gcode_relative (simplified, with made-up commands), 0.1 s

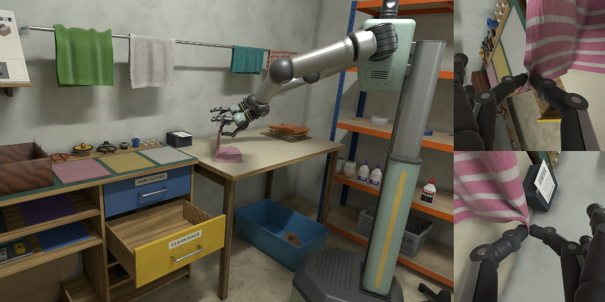R 857 -128 928, 75 32 -58, 55 20 81, 0, tips 0 -10 144, 23 78 145, 0 6 145, -23 78 145. L 722 110 927, 80 18 -58, -53 -25 -81, 0, tips 0 10 145, 23 -82 143, 0 -8 146, -23 -82 144. Base. Camera 84 1497 1286, 39 -88 -29, -91 -42 6

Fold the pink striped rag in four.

T1 G91 G1 X3.1 Y-1.4 Z-7.2
T2 G91 G1 X1.3 Y-1.6 Z-5.4
